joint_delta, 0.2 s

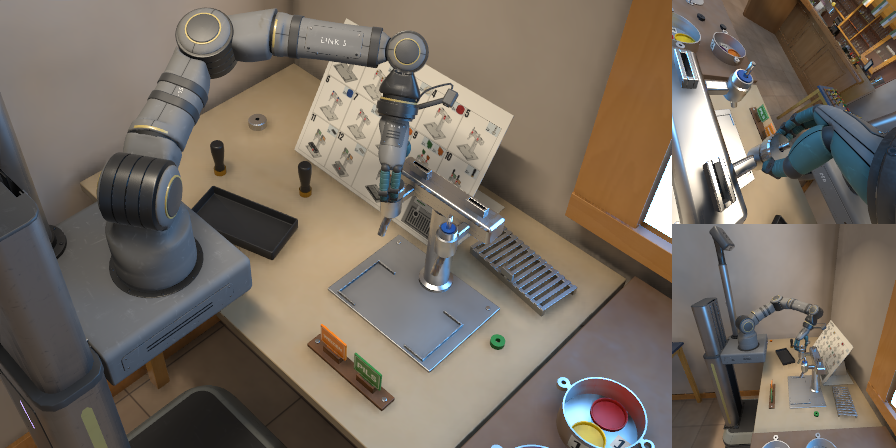R joints 147 -67 93 88 30 92 96, 400 -196 257, 0 -1 -100, -87 -49 1, 35, tips 13 13 105, 20 60 105, 6 61 105. Torso joints 579. Base. Camera -340 -810 1198, 48 48 -73, 72 -70 1

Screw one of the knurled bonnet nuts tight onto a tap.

R562498519438520589611497t500500500m500500500 T499 B500500500
